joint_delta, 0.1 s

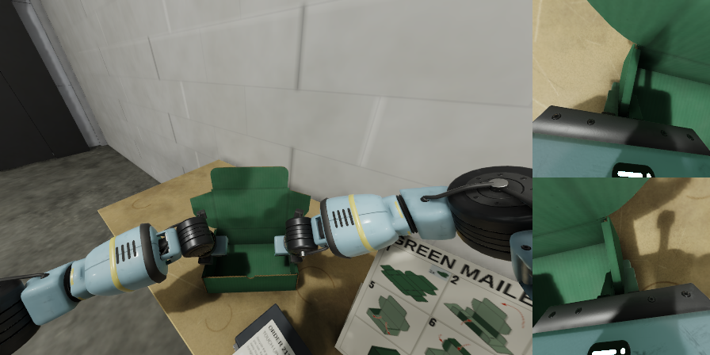R joints 126 15 -127 92 -115 51 -91, 596 -78 806, 45 1 -89, 4 -100 1, 9. L joints 89 35 -76 99 43 -79 65, 592 167 807, 45 2 -89, 4 -100 0, 10. Torso joints 399. Base. Camera 207 0 1326, 86 0 -52, 0 -100 0

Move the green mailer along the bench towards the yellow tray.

R499500499498502500495491 L499500498498495499503500 B500500500
